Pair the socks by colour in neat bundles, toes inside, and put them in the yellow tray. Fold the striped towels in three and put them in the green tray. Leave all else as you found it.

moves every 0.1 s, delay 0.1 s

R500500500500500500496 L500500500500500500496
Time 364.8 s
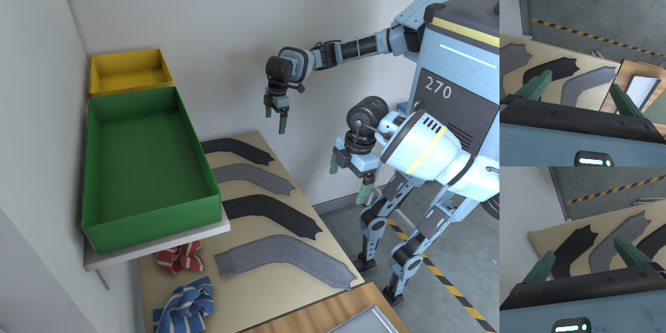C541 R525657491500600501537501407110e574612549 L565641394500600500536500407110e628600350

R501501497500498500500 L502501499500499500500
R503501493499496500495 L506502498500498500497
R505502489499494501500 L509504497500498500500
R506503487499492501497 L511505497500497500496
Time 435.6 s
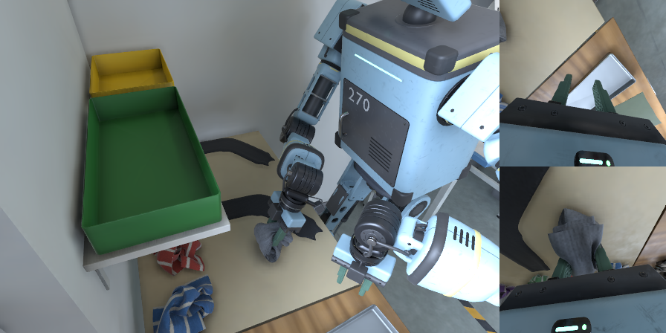C541 R518679378466593486537500407037e541645460 L560665336500600500584500445040e630611302

R494489505499500502500
R490484509499500504500
R487481512498500506500
R485478514498500506500e486498514
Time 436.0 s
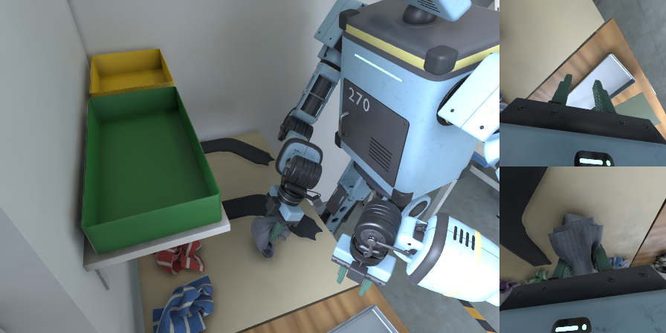C541 R514673381462591484537500407037e538645464 L560665336500600500584500445040e630611302

R484476516498500507500
R483475516498500507500
R483477516498501507500
R485479515497501507500
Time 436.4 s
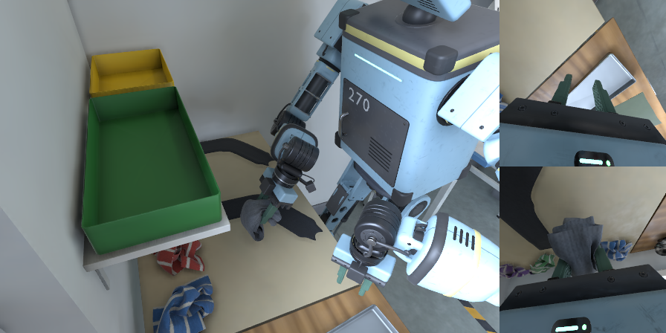C541 R507663388453586481537500407037e532644470 L560665336500600500584500445040e630611302

R487482513498500506500
R490486509499500504500
R494491506499500503500
hold
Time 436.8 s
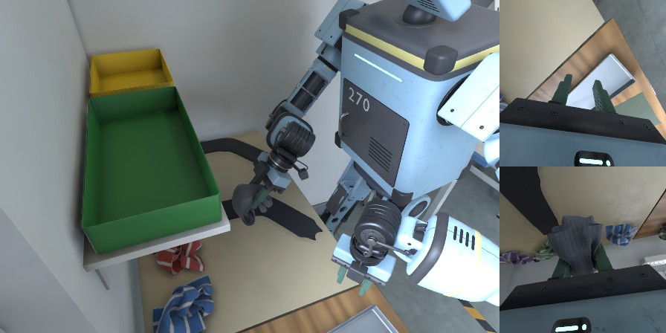C541 R502656393446582479537500407037e529644474 L560665336500600500584500445040e630611302

hold
R500500500
hold
hold
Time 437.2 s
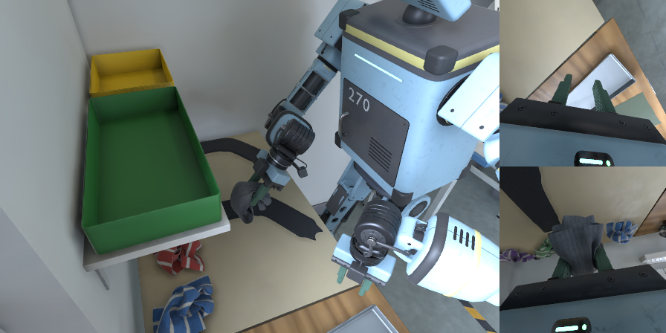C541 R502655393445581478537500407037e529644474 L560665336500600500584500445040e630611302

hold
hold
hold
hold
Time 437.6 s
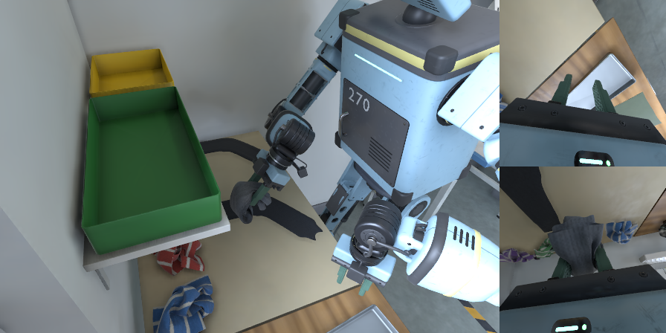C541 R502655393446581478537500407037e529644474 L560665336500600500584500445040e630611302

hold
hold
hold
hold
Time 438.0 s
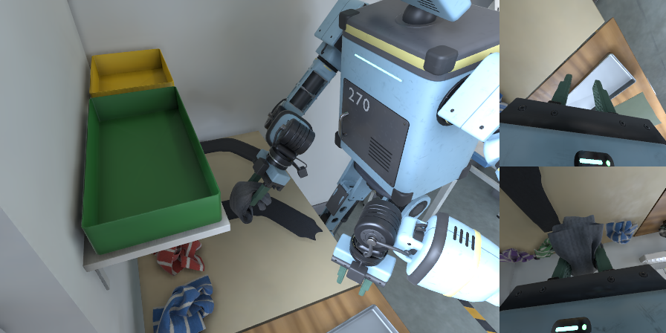C541 R502655393446581478537500407037e529644474 L560665336500600500584500445040e630611302

hold
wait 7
R497494502499500502500
R494488504499500504500
R492484506498500505500
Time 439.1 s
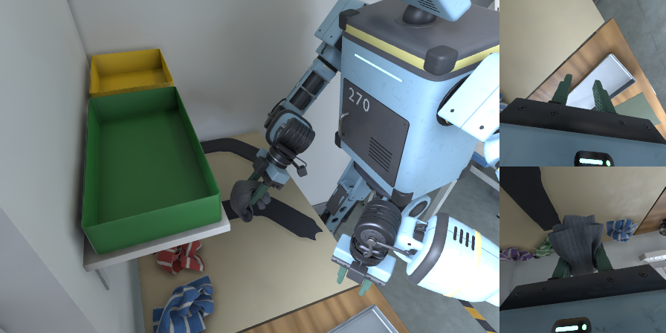C541 R500653394443579477537500407037e528643475 L560665336500600500584500445040e630611302

R491481507498500506500
R489478509497500507500e489493509
R488476510497500508500
R487474510497500508500
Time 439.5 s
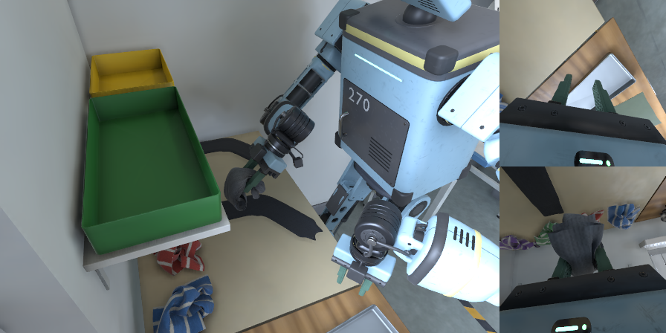C541 R496643398435572474537500407037e524641479 L560665336500600500584500445040e630611302

R487473511497500508500
R487472511497500509500
R487471511497501508500
R487471512498501507500
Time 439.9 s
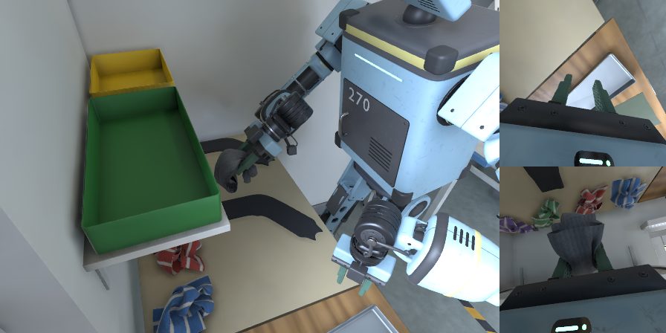C541 R490631402427562471537499407037e520638482 L560665336500600500584500445040e630611302

R487472512498500507500e487489510
R488473511498500506500e487489510
R488474511498500505500
R489474511498500505500
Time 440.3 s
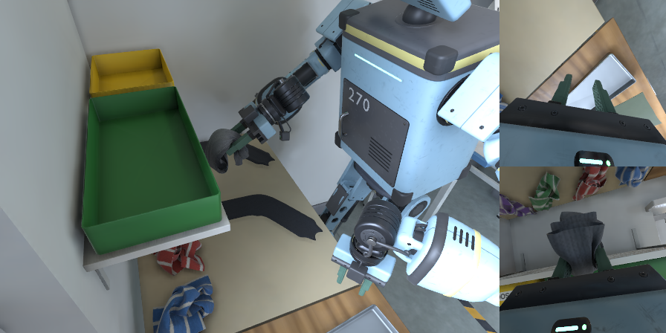C541 R484619407422554469537500407037e514633486 L560665336500600500584500445040e630611302

R490474511499500504500
R491474510499500503500
R490473510499500503500
R491473511499500503500
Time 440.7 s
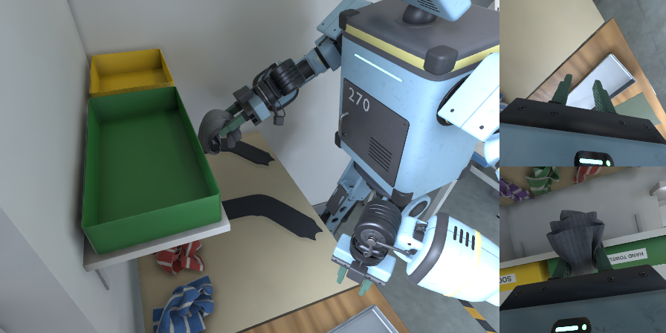C541 R479607412419549468537500407037e510628487 L560665336500600500584500445040e630611302

R491472511499500503500e489485504
R491472511499500503500e489484504
R491471511499500502500e490485502
R491473511499500502500e491486502
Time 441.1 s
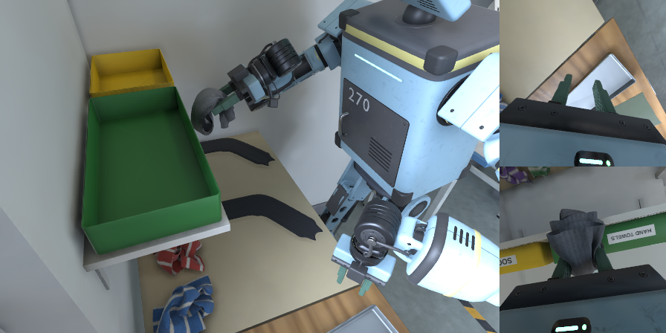C541 R475594416417546467537500407037e506622488 L560665336500600500584500445040e630611302

R491474511499500502500e492486503
R490474512499500502500
R490475512499500503500
R490478512499500503500
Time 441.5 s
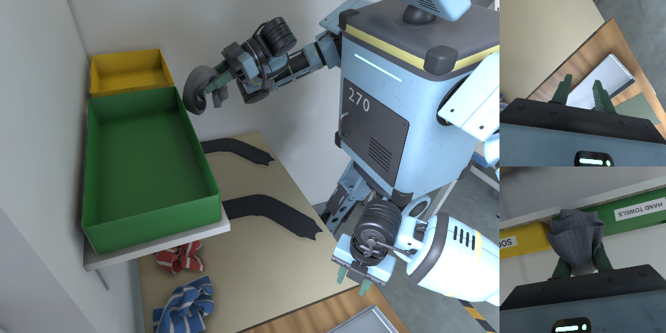C541 R471583422416542466537500407037e503616490 L560665336500600500584500445040e630611302

R489479512499500503500
R488481512499501503500
R487484513499500502500
R485486514500500500500
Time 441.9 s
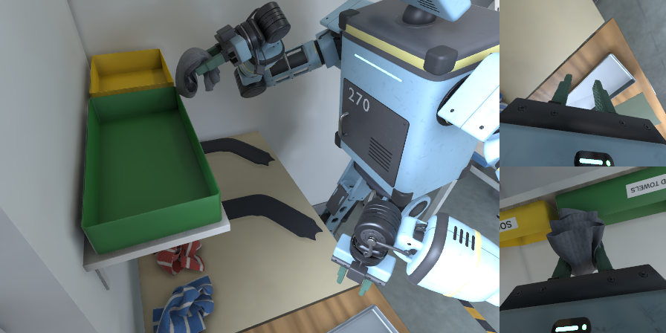C541 R465575427414539466537500407037e501612493 L560665336500600500584500445040e630611302

R483488516501500497500
R480489517502500496500
R477490518502500495500
R476490519502500494500
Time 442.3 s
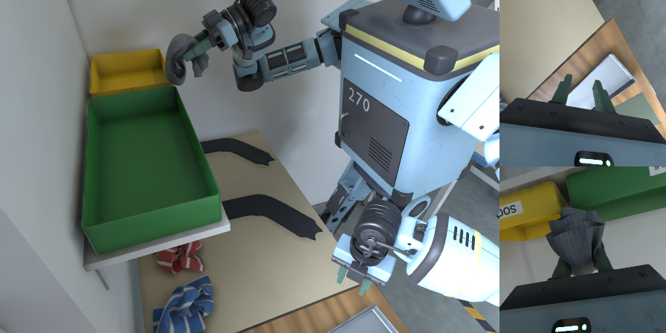C541 R456570434417544467537500407037e499607497 L560665336500600500584500445040e630611302

R475490520502500495500
R475492519502500495500
R476493517501500495500
R479493515501500496500
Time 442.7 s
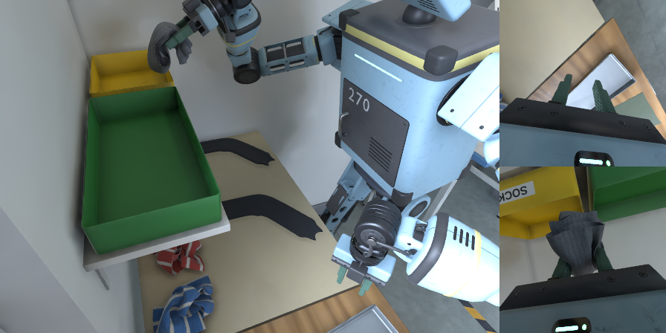C541 R445566442421552468537500407037e497602500 L560665336500600500584500445040e630611302

R483494513501500497500
R488497509501500497500
R492498506501500498500
hold
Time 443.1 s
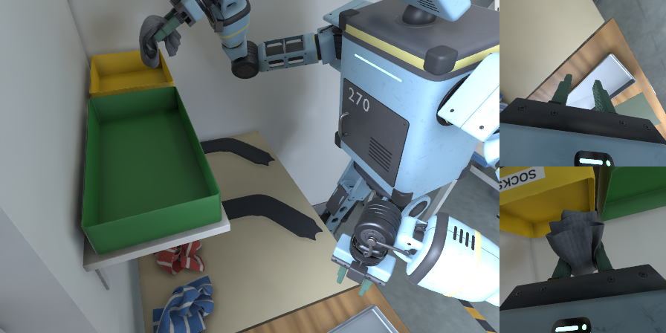C541 R439564446423556469537500407037e496598501 L560665336500600500584500445040e630611302

R499500500
hold
R500500500
hold
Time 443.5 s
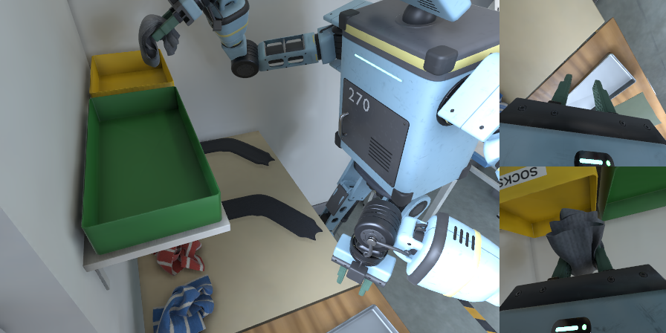C541 R438564446423556470537500407037e496598501 L560665336500600500584500445040e630611302

hold
hold
hold
hold
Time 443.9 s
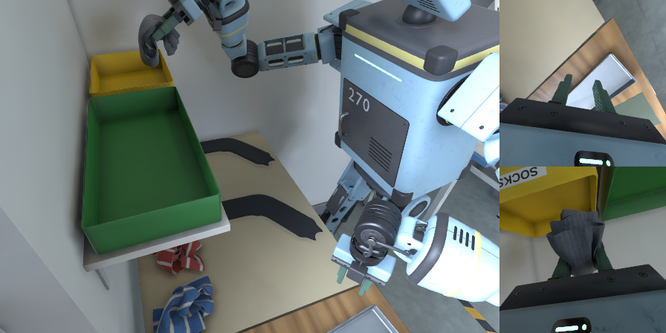C541 R438564446423556470537500407037e496598501 L560665336500600500584500445040e630611302

hold
hold
hold
hold
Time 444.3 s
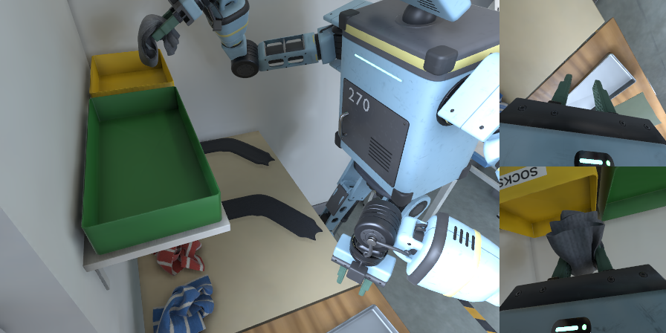C541 R438564446423556470537500407037e496598501 L560665336500600500584500445040e630611302

hold
hold
hold
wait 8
R495501505501500499500
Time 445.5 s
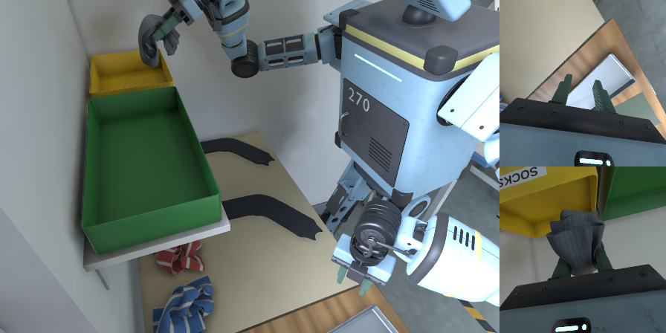C541 R438564446423556470537500407037e496598501 L560665336500600500584500445040e630611302

R490502511501500497500e500494508
R487502516501500495500
R486503518502500495500
R485505518502500494500
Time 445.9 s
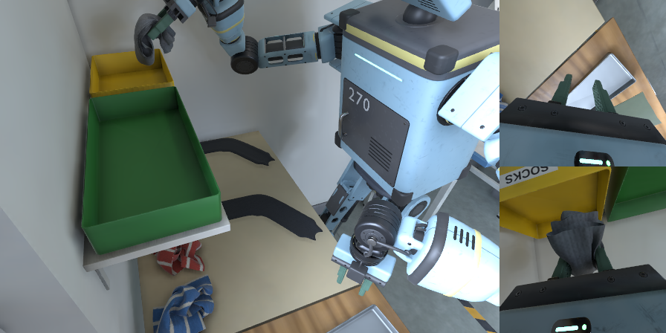C541 R433565453427562471537500407037e496595505 L560665336500600500584500445040e630611302

R484505519502500494500
R483506521502500494500
R483507520502499494500
R484507519503499494500
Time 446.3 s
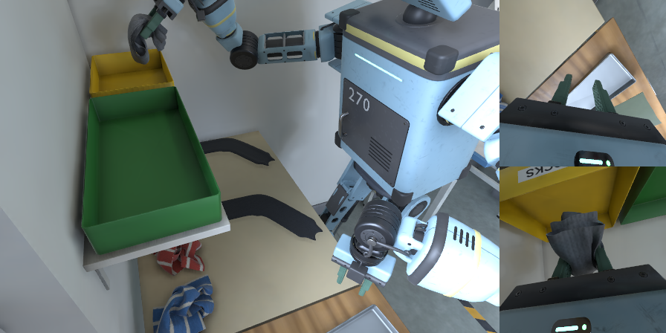C541 R425568461433569473537499407037e495592507 L560665336500600500584500445040e630611302

R486507517503500494500
R488507515502501494500
R490508512502500494500
R492509510502500495500
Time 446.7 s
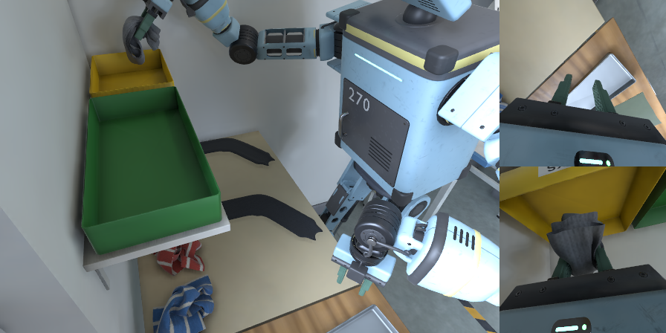C541 R419571468440576476537500407036e495587508 L560665336500600500584500445040e630611302

R494511509502500495500
R495513508502500495500
R495515507502500496500
R495518507502500496500
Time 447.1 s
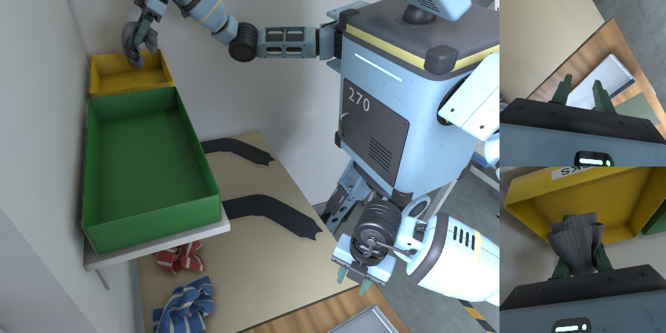C541 R417577471446581478537500407036e495587508 L560665336500600500584500445040e630611302

R496519507501500496500
R497518505501500496500
R497518504502500496500
R496516502502500496500
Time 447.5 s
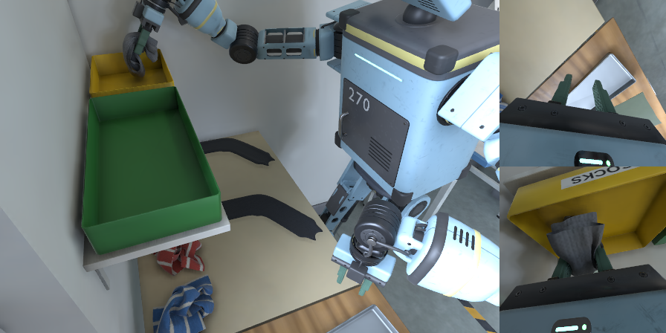C541 R415585474451585481537500407036e495589508 L560665336500600500584500445040e630611302

R496514501501500496500
R495512499501500497500
R494511498501500497500
R493509497501500497500
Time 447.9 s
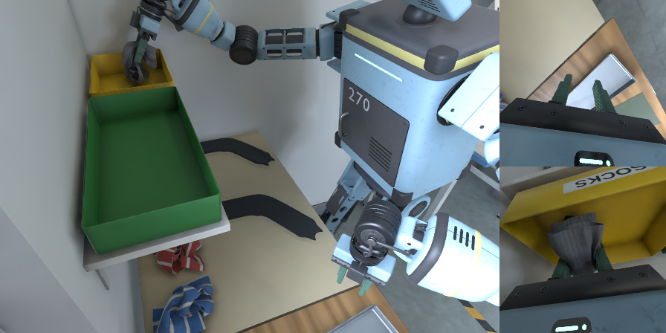C541 R413591474456588482537500407036e495588506 L560665336500600500584500445040e630611302

R492508496501500497500
R490509496501500497500
R490508496501500497500
R490507496501500498500
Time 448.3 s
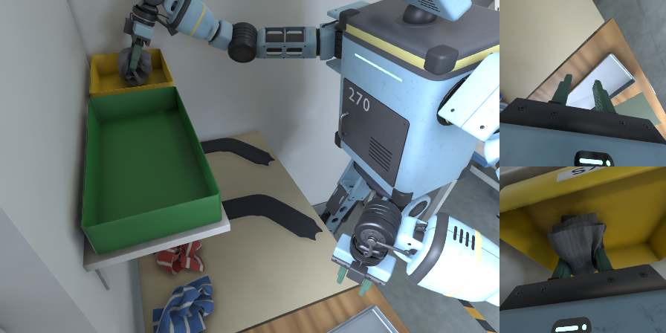C541 R409595472460590484537499407036e494584501 L560665336500600500584500445040e630611302

R491507496501500499500
R491508496
R491508496
R491508497
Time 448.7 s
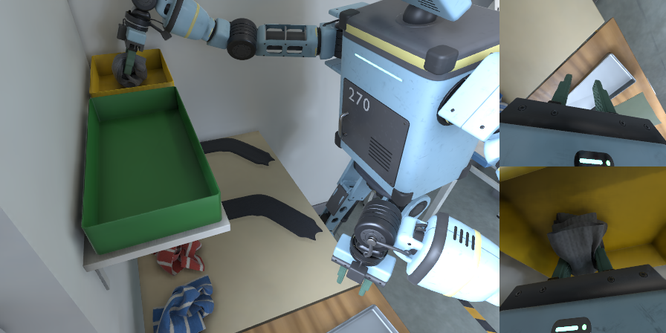C541 R405599471461591484537500407036e494580497 L560665336500600500584500445040e630611302

R491508497
R492508497
R493507497
R495505497
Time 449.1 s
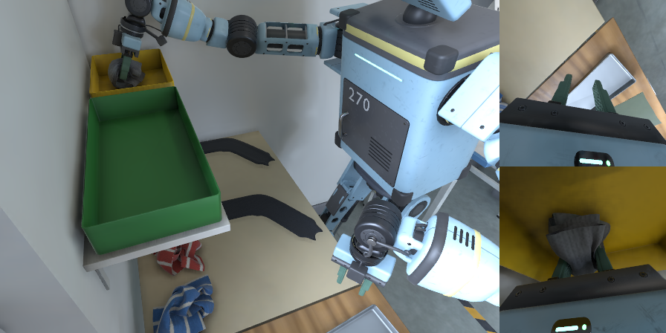C541 R401602469461591484537500407036e494577493 L560665336500600500584500445040e630611302

R496504498
hold
hold
hold
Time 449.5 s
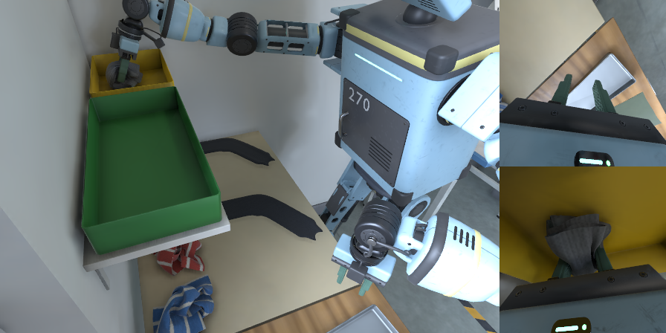C541 R400603469461591485537500407036e494575492 L560665336500600500584500445040e630611302

hold
hold
hold
R500500500500500500513
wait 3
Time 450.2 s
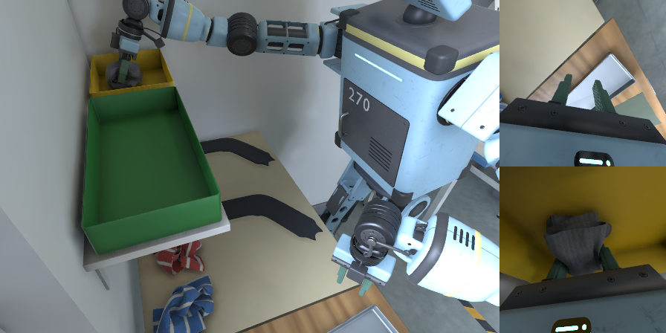C541 R400603469461591485537500407050e494575492 L560665336500600500584500445040e630611302

hold
hold
hold
hold
R500501500
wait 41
R500500500500500500511
hold
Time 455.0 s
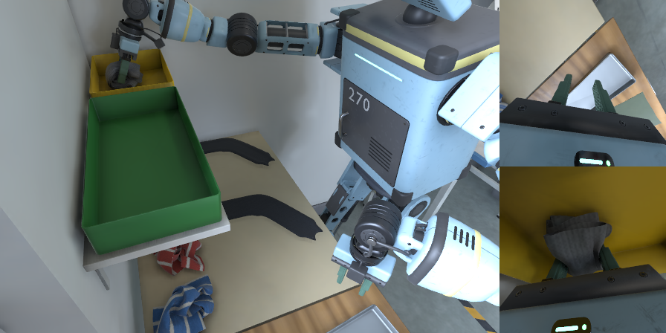C541 R400603469461591485537500407050e494576492 L560665336500600500584500445040e630611302

hold
hold
R500500500500500500512
hold
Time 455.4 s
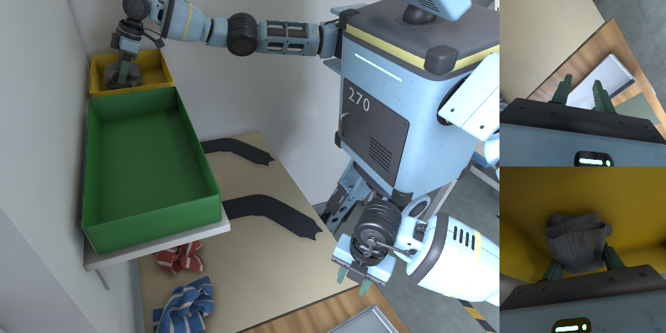C541 R400603469461591485537500407067e494576492 L560665336500600500584500445040e630611302

hold
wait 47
R500500500500500500511
hold
hold
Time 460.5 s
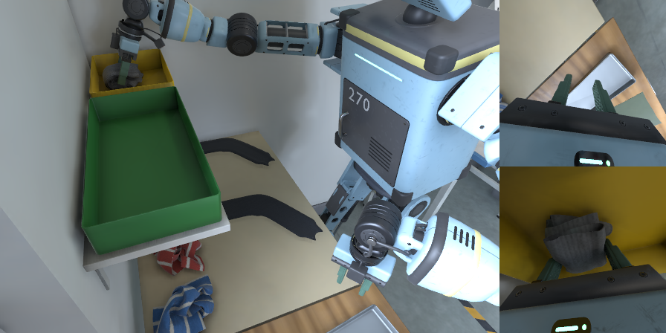C541 R400603469461591484537500407083e494576492 L560665336500600500584500445040e630611302

hold
R500500500500500500511
hold
hold
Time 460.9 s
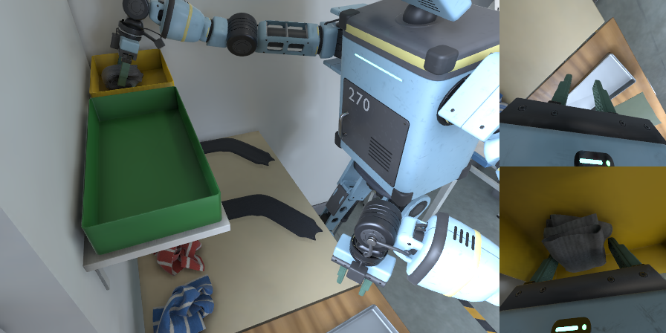C541 R400603469461591485537500407095e494576492 L560665336500600500584500445040e630611302

hold
R500501500500500500512
hold
hold
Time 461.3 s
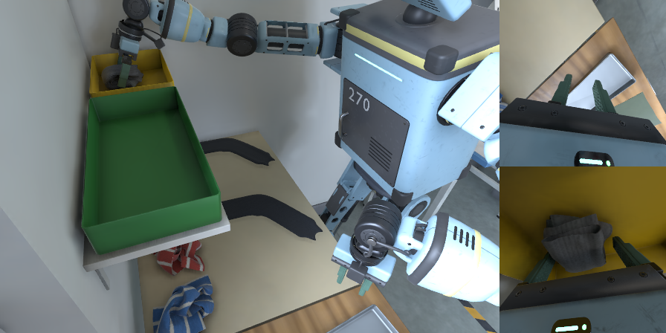C541 R400603469461591485537500407107e494576492 L560665336500600500584500445040e630611302

hold
R500498501
R501495501
R503492501500500501500
R505488501
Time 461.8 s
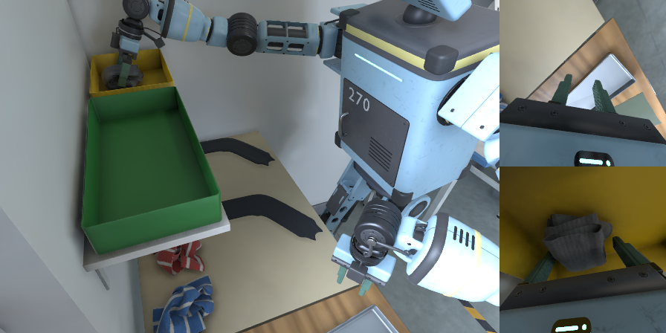C541 R401602469461591484537500407107e494576493 L560665336500600500584500445040e630611302

R506485502499500501500
R506482502499500502500
R507483502499500502500
R507483502499500502500
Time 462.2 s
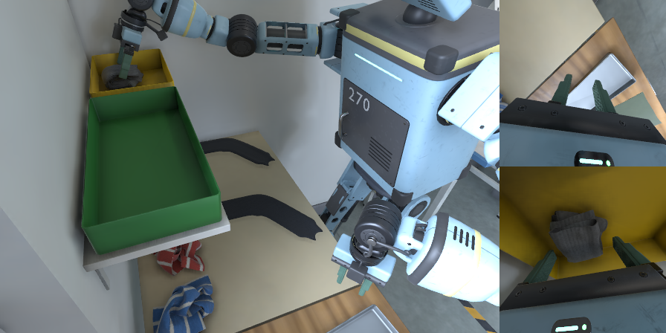C541 R403595470458589484537500407107e494578497 L560665336500600500584500445040e630611302

R508482502499500503500
R509483500499500504500
R511483498498500505500
R512483495497500506500
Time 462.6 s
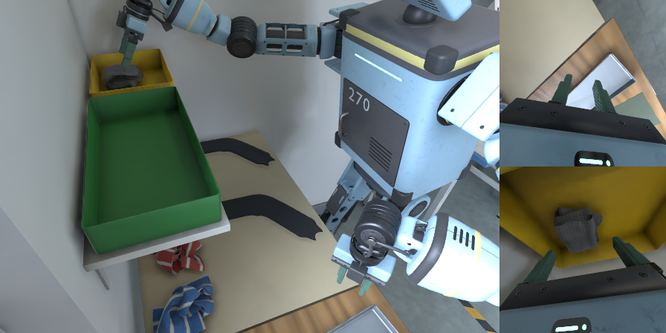C541 R407587470454587482537500407107e494582501 L560665336500600500584500445040e630611302

R513483494497500506500
R513484494498500506500
R511487495498500506500
R508491496498500504500
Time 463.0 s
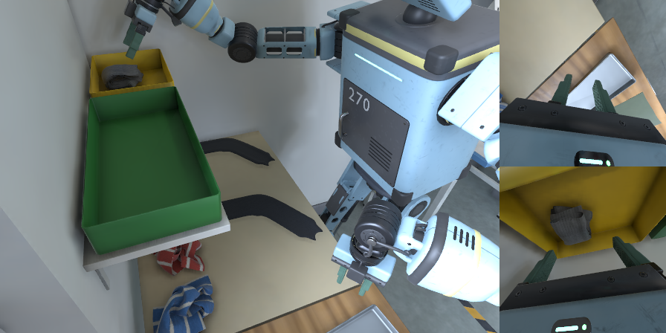C541 R413580467445581478537500407107e495587504 L560665336500600500584500445040e630611302

R504495498499500502500
hold
R500500500
hold
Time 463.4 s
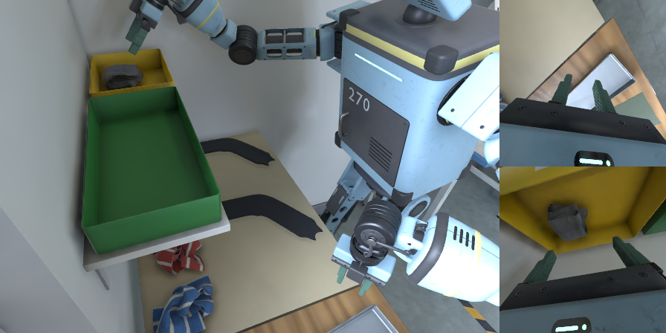C541 R414578467443579477537500407107e495588505 L560665336500600500584500445040e630611302

hold
R507500496499500502496
R515500492498500504492e503514510
R521500490498500506500e504518511
R524499489498500507496
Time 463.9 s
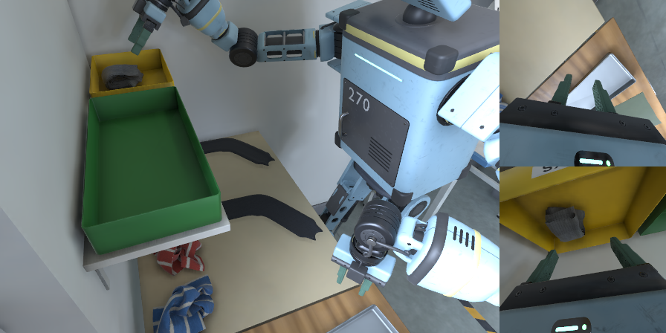C541 R419578464440576476537500407099e496593508 L560665336500600500584500445040e630611302

R526500488498500507500
R527501487497500507497
R528501486497500508500
R529500486497500509496
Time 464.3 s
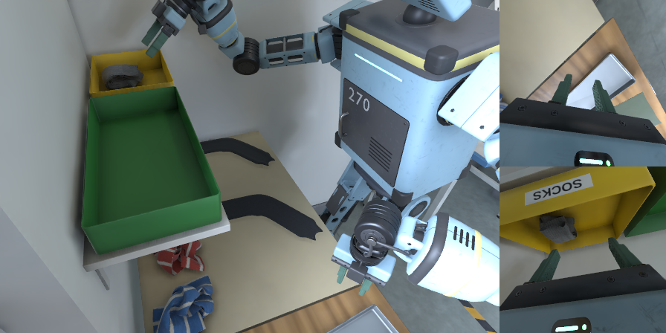C541 R431578459431567473537500407092e498603511 L560665336500600500584500445040e630611302

R528501486497500508500
R527501486497500508496
R526502487497500508500
R524502489497500507496
